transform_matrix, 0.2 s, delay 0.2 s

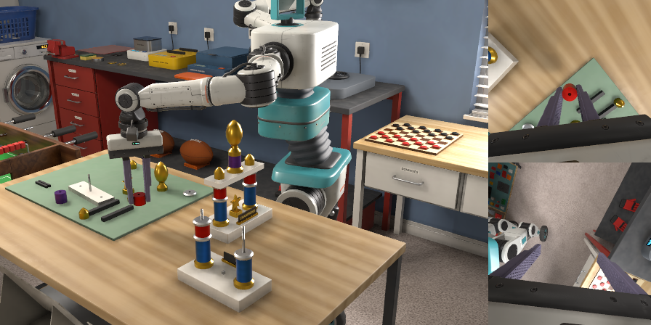R 138 -507 1093, 0 0 -100, 0 -100 0, 128. L 246 610 942, 1 0 -100, 75 66 1, 31. Base. Camera -508 1646 1506, 38 -85 -35, -92 -40 -1
right matrix: 1.000 0.000 0.000 0.138 0.000 -1.000 0.000 -0.507 0.000 0.000 -1.000 1.093; gripper: 0.128
left matrix: -0.659 0.752 0.010 0.246 0.752 0.659 0.001 0.610 -0.006 0.009 -1.000 0.942; gripper: 0.031
base: 0.000 0.000 0.000

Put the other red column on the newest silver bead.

right matrix: 1.000 0.000 0.000 0.138 0.000 -1.000 0.000 -0.506 0.000 0.000 -1.000 1.093
left matrix: -0.659 0.752 0.006 0.170 0.752 0.659 -0.002 0.664 -0.005 0.003 -1.000 0.984; gripper: 0.000
